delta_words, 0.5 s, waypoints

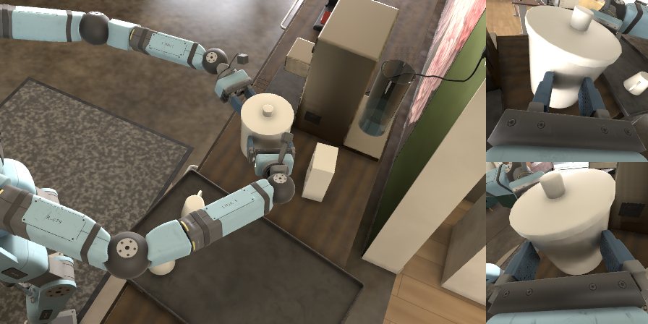R 182 1083 841, -10 21 97, 100 2 10, 94. L 126 1083 972, 59 21 -78, -79 -2 -61, 40. Camera 1225, 8 81 58, 99 -10 0

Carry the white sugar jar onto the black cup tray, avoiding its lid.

R left 31 up 4 near 98 ccw 2 tipright 1 L left 28 up 3 near 118 tipaway 1 cw 2 tipright 1 close 1
